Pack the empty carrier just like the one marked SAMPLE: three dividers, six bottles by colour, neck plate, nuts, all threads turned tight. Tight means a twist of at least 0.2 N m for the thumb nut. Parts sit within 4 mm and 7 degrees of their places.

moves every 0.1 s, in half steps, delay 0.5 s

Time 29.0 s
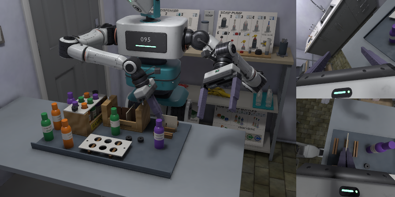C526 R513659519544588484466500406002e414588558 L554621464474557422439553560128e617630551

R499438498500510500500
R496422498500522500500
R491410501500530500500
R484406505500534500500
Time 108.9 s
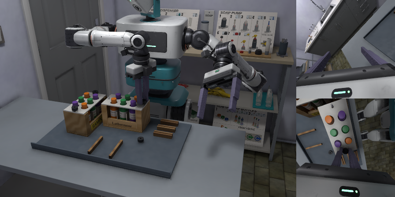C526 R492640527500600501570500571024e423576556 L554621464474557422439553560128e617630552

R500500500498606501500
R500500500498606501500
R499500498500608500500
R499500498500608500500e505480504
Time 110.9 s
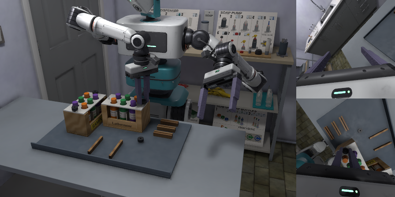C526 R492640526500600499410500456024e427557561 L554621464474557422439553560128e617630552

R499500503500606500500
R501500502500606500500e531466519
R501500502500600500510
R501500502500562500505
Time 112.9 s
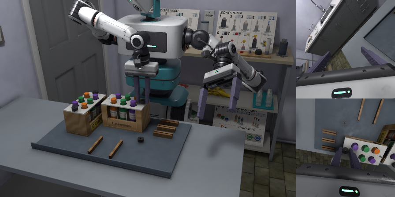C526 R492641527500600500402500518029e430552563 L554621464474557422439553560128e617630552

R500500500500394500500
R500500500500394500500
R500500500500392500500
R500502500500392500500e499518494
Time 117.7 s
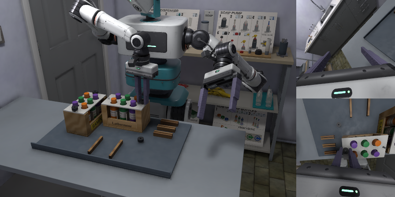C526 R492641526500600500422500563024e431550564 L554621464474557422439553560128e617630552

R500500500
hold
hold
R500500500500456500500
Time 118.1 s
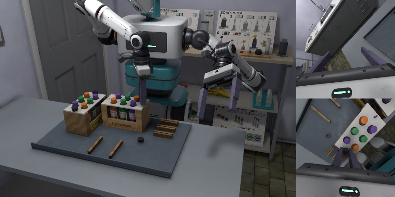C526 R492641526500600500486500599025e437544568 L554621464474557422439553560128e617630552

R500500500500414500500
R499500498500400500500
R499500498500400500500
R500500500500400500500
R500500500500398500500
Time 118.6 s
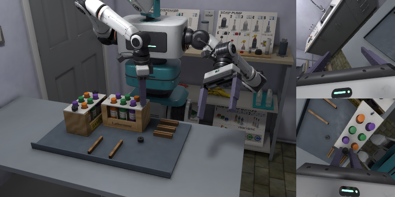C526 R492641527500600500489500599029e437543568 L554621464474557422439553560128e617630552

R500500500500398500500
R500500500500400500500
R500500500500400500500e490520492
R500502500500400500500
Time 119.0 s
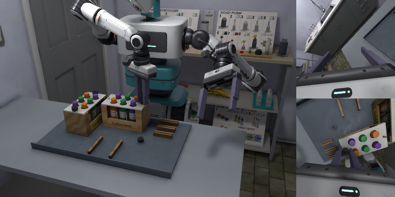C526 R492641527500600500427500568029e432549565 L554621464474557422439553560128e617630552

R500500500500398500500
R500500500500398500500
R500500500500400500500
R500500500500400500500
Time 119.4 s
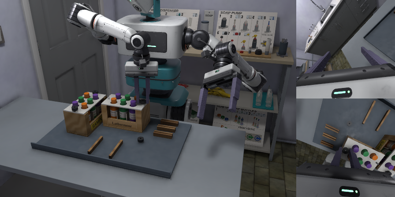C526 R492641527500600500400500497029e428556562 L554621464474557422439553560128e617630552

R500500500500398500500
R500500500501398502500e497516495
R500500500501400502500
R501502502502400499500
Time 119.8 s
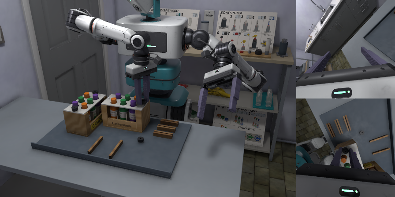C526 R492641527500600500431500427029e426561560 L554621464474557422439553560128e617630552

R500502500502398499500
R500500500500398500500
R500498500500400500500
R500500500500400500500e501508497
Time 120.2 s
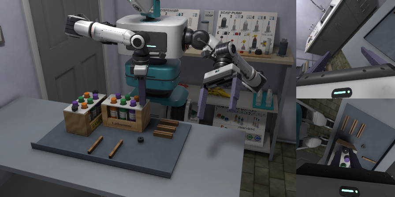C526 R492641526499600500502500400029e425566558 L554621464474557422439553560128e617630552

R499500498500398500500
R500500500500398500500
R500502500500400500500
R500500500500406500471
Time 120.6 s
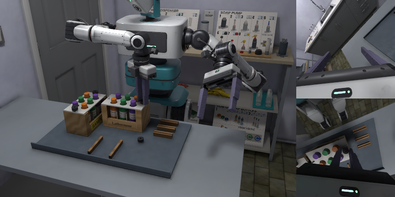C526 R492641527500600500572500430029e424571557 L554621464474557422439553560128e617630552

R500500500500438500500
R500500500500476500500
hold
R500500500500504500500
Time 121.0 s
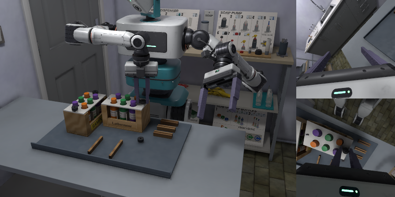C526 R492641527500600500600500501029e423573556 L554621464474557422439553560128e617630552

R500500500500508500500
R500500500500514500500
R500500500500546500500
R500500500500582500500
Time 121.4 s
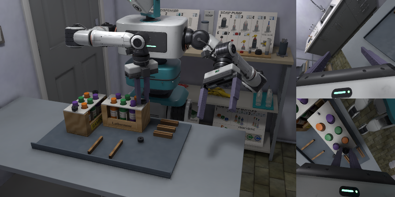C526 R492641527500600500589500546023e423576556 L554621464474557422439553560128e617630552

R500500500501596502500e500482504
R500500500501598502500
R500500500500598500500
R498500501501598502500
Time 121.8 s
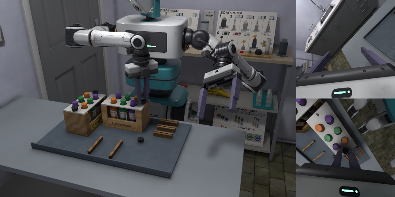C526 R492641527500600500591500541023e423576556 L554621464474557422439553560128e617630552

R498500501501598502500
R498500501498598501500e506476506
R498500501499598503500
R498500501501598502500
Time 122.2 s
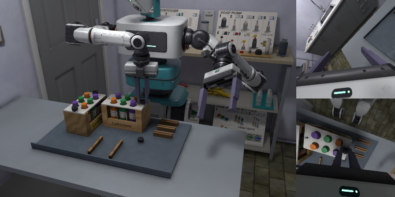C526 R492641527500600500597500474023e423573556 L554621464474557422439553560128e617630552

R498500501500598500500
R498500501501598502500
R498500501501598502500
R498500501500598500500e510474508
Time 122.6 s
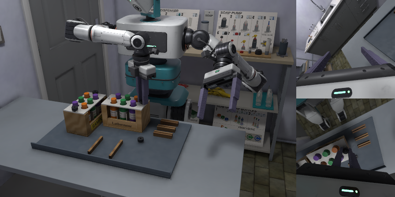C526 R492641526500600500553500415023e424569557 L554621464474557422439553560128e617630552

R498500501500600500500
R498500501501600502500
R498500501501598502500
R498500501500598500500
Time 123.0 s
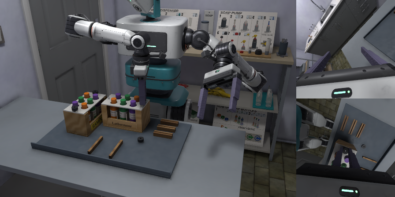C526 R492641526500600500480500402023e425565558 L554621464474557422439553560128e617630552

R498500501500598500500
R499500503501592502500
R499500503501558502500
hold
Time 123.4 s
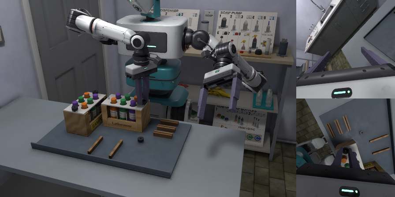C526 R492641526500600500424500435023e427560560 L554621464474557422439553560128e617630552

hold
hold
R498500501500532500500e509484506
R498500501500558500500
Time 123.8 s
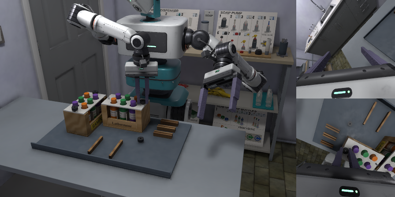C526 R492641526500600500401500512023e429555562 L554621464474557422439553560128e617630552

R498500501500544500500
hold
hold
R500500500501504502510
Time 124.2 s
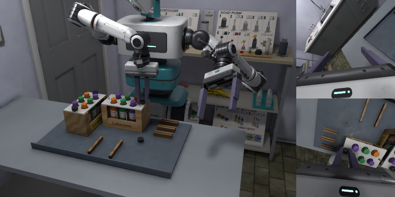C526 R492641526500600500402500520023e429554562 L554621464474557422439553560128e617630552

R500500500501504502507
hold
hold
hold
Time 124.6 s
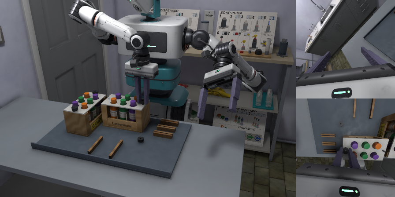C526 R492641526500600500411500545023e430551564 L554621464474557422439553560128e618630552

hold
hold
hold
R500480500
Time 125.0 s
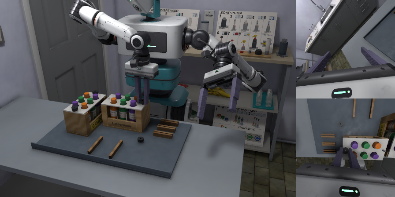C526 R492641526500600500411500546024e431551564 L554621464474557422439553560128e617630552

R499462498500498500510
R498466478500488500500
R496482453500476500500
R494504433500470500500
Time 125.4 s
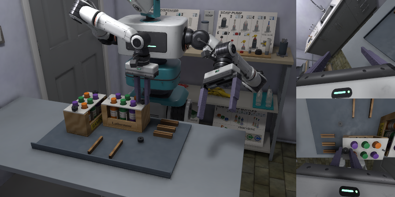C526 R492641526499600500412499547030e431551563 L554621464474557422439553560128e617630552

R492522423500468500500
R493534424500468500500
R493540432499468498500
R495552442497470499500
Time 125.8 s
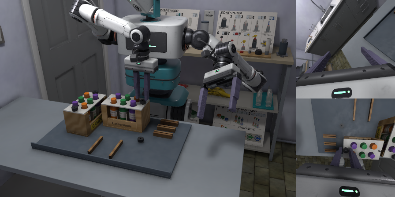C526 R492635523499600500409499541031e431550564 L554621464474557422439553559128e617630552

R496566453497474499500
R498580471497478499500
R499584484498482501500
R500568493498488501500
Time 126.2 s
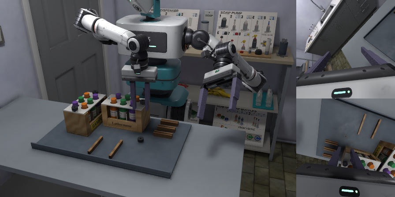C526 R490640507500600501402499518040e436560558 L554621464474557422439553560128e617630552

R501546497
R500522500499498498500
hold
R500500500
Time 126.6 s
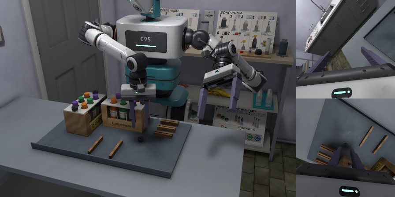C526 R489655498500600501400500499040e440572553 L554621464474557422439553560128e617630552

hold
hold
R499510498500502500500
R499520498
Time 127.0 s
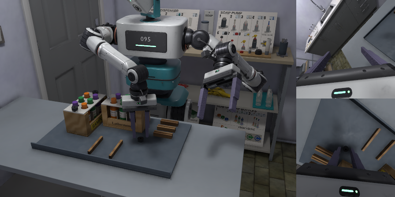C526 R489664498500600500400500494040e441578552 L554621464474557422439553560128e617630552

R500524500
R500520500499500503460
R500512500
R502506499500500500500
hold
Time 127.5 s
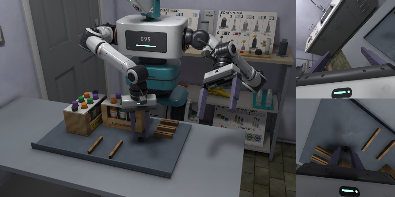C526 R489665498500600500400500495040e440579551 L554621464474557422439553560128e617630552

hold
hold
hold
hold
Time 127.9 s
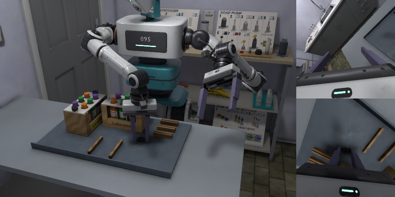C526 R489669497499600500400499495040e441581551 L554621464474557422439553560128e617630552

R501478502500498500500
R499452503500494500500
R493424507500486500500
R486408516500480500500
R478408528500476500500
R469420538502472499500e452444525
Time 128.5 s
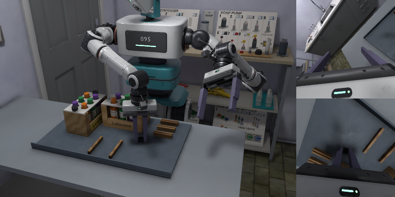C526 R489669497499600500400499495023e442581551 L554621464474557422439553560128e617630552

R462434545502468499500
R458446550503464501500
R452456558503464501500
R447462566503464501500
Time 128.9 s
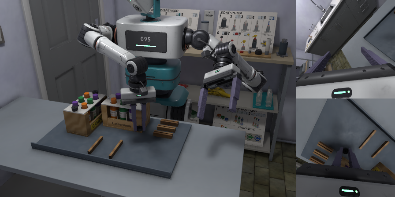C526 R488654499499600499401499485023e438572553 L554621464474557422439553560128e617630552

R444466568503464501500
R443468571503462501500
R441468572502464499500
R440470570500464500500
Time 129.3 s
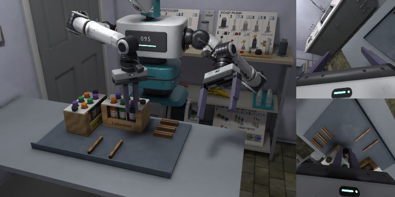C526 R480638509500600499408499462023e425561560 L554621464474557422439553560128e617630552

R444478568501464502500e442496558
R452490558503468501500e454500550
R472512534503480501500
R490532514503484501500
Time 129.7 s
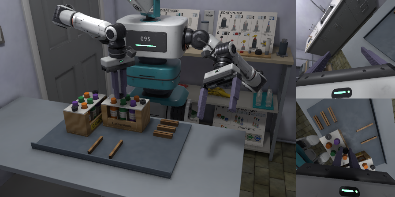C526 R468630524500600499422499437023e409557570 L554621464474557422439553560128e617630552

R499526503503454501500
R499510498500418500500
R499500498500402500500
R500500500500398500500e497516492
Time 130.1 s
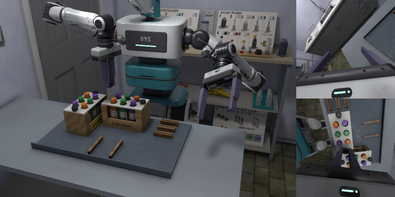C526 R456625539500600499442499419023e395556583 L554621464474557422439553560128e617630552

R500500500500398500500
R500500500500400500500
R500500500500400500500
R500500500500398500500e499516494
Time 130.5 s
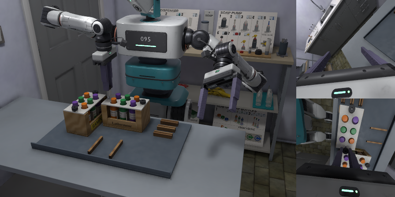C526 R454630540500600500475500403023e392561583 L554621464474557422439553560128e617630552

R500500500498398501500
R500500500498398501500
R500500500501398502500
R500500500501398502500e502514492
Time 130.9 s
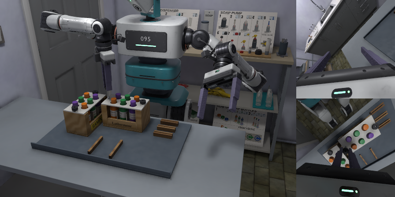C526 R454630540500600500551500414023e391565581 L554621464474557422439553560128e617630552

R500500500500400500500
R500500500500406500500
R500502500500442500500
R500500500500480500500
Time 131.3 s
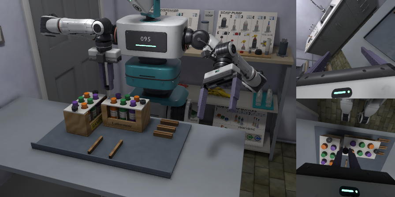C526 R454630540500600500597500475023e390570579 L554621464474557422439553560128e617630552

R500500500
hold
Re501492502
hold
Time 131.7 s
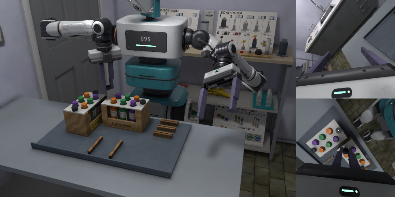C526 R454630540500600500588500548023e390574578 L554621464474557422439553560128e617630552

R500508500
R498526501
R498534501
R500532500
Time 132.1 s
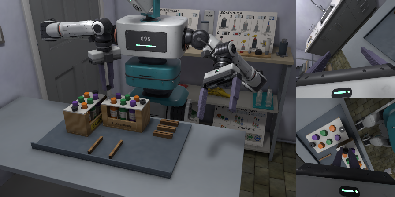C526 R454630540500600500583500556023e390574578 L554621464474557422439553560128e617630552

R500526500
R500520500
R500514500
R500512500
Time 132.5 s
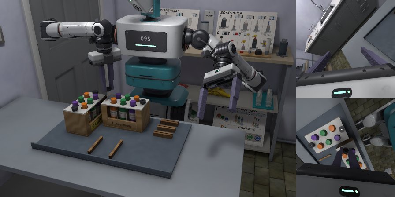C526 R454633540500600500583500556023e390575578 L554621464474557422439553560128e617630552

R500510500
hold
hold
hold
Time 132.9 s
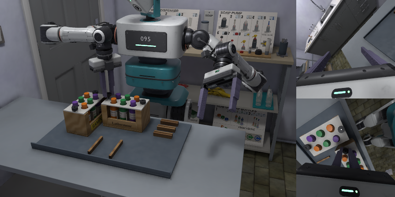C526 R454639540500600500583500556023e389578578 L554621464474557422439553560128e617630552

hold
R500504500500544500500
R500504500500590500500e500486504
R500504500500606500500
R500504500500608500500
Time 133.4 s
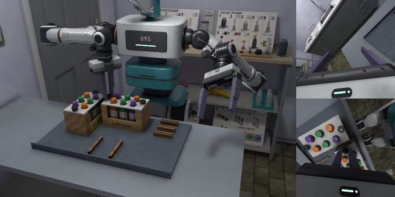C526 R454640540500600500583500556023e389579578 L554621464474557422439553560128e617630552

R500504500500608500500
R500504500500608500500
R500504500500608500500e502484503
R500504500502606499500
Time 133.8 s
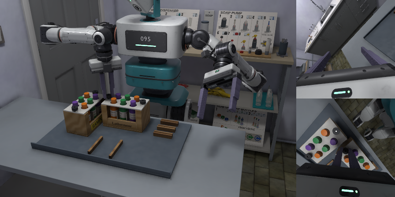C526 R454640540500600500597500525023e389577578 L554621464474557422439553560128e617630552

R500504500502606499500
R500504500500608500500e502482503
R500504500500608500500
R500504500502608499500
